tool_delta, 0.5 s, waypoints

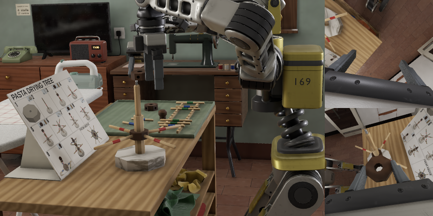R -87 320 1791, -14 70 -70, -98 2 21, 58. L -31 256 1327, 0 100 0, 22 0 -98, 110. Base. Camera 1391, -1 24 97, 100 4 0

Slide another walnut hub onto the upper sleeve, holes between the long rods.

R564487529510508488490 L500500500 B500500500
